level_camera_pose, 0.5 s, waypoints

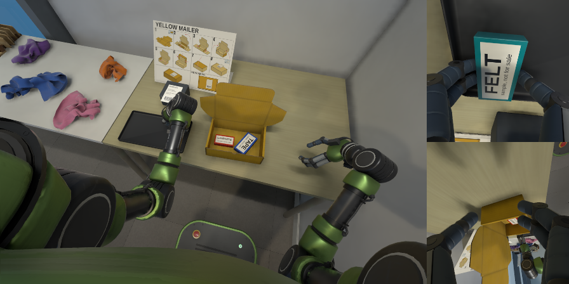R 361 669 326, -49 82 31, -54 0 -84, 55, tips 0 -37 146, 12 35 147, -12 35 147. L -172 781 516, 2 99 14, -98 0 19, 49, tips 0 33 145, 12 -34 146, -12 -33 146. Base. Camera 806, 0 87 49, 100 0 0
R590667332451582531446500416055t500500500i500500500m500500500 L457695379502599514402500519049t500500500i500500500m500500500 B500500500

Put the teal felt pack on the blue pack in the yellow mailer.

L457683379502599514402500519034t500484496i500513497m500513497
